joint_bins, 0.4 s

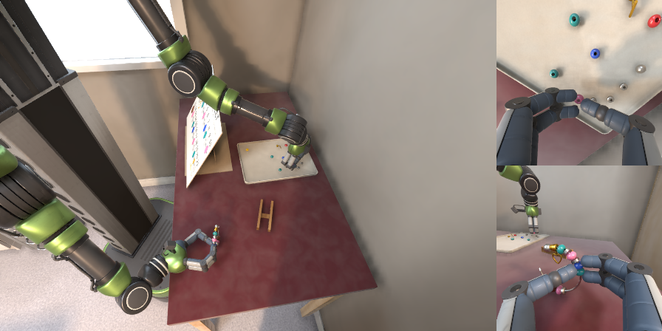R joints 15 0 45 85 -87 -53, 465 -96 64, 80 60 1, 59 -79 16, 5, tips 0 -12 129, 12 11 130, -12 11 130. L joints 5 22 53 -38 -58 -106, 606 316 31, -1 -3 -100, 46 89 -3, 2, tips 0 10 129, 12 -12 131, -12 -7 130. Torso joints 755. Base. Camera 625 -303 732, -20 61 -77, 94 35 2

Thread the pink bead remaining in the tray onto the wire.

128 128 128 128 128 128 0 128 128 128 128 128 128 128 128 128 128 128 128 128 128 128 0 128 128 128 128 128 128 128 128 128 128 128 128 128
